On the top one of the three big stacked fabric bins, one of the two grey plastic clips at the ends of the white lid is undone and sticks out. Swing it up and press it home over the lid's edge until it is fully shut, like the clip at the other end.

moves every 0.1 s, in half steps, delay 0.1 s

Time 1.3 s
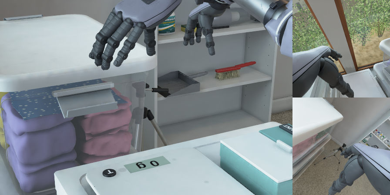C521 R536583567500600500456500590096t515488623i526605624m505606625r484606622l460602603e610519494 L490556455476596517579509560096t515512623i526395624m505394625r484394622l460398603e569539401

hold
B501497502
B505490509
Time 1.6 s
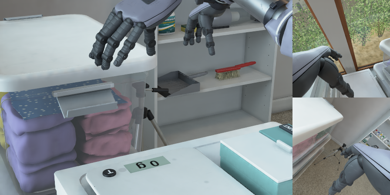C521 R536583567500600500456500590096t515488623i526605624m505606625r484606622l460602603e610519494 L490556455476596517579509560096t515512623i526395624m505394625r484394622l460398603e569539401

B510479518
B514469526
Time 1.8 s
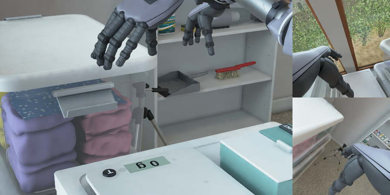C521 R535583568500600500455500589096t515488623i526605624m505606625r484606622l460602603e610519496 L491556455476596517578509562096t515512623i526395624m505394625r484394622l460398603e570539402

B518460534
B523452541
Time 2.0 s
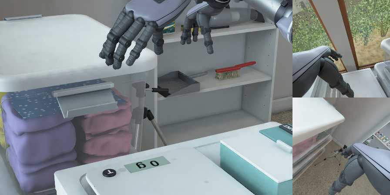C521 R534583571500600500451500587096t515488623i526605624m505606625r484606622l460602603e612519501 L495556456475596516576509565096t515512623i526395624m505394625r484394622l460398603e576539406

B526446546
B528443548
